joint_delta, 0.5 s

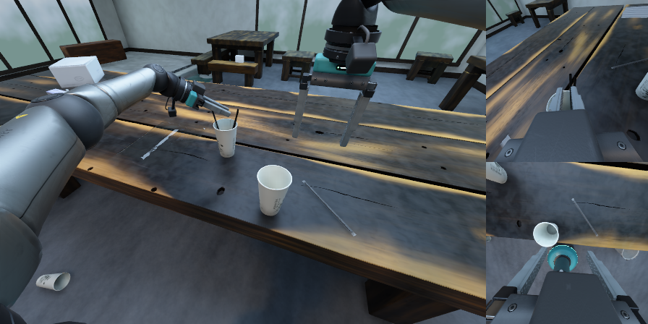R joints 110 17 -91 79 -72 98 -117, 435 -13 275, 0 0 -100, 0 -100 0, 80. L joints 82 46 -80 40 135 -62 -78, 625 277 194, 52 -65 -55, -81 -58 -9, 16. Torso joints 197. Camera 90 28 475, 71 25 -65, 33 -94 0

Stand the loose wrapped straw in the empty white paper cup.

R484559493586456454486462 L531534482537502488525500 T499
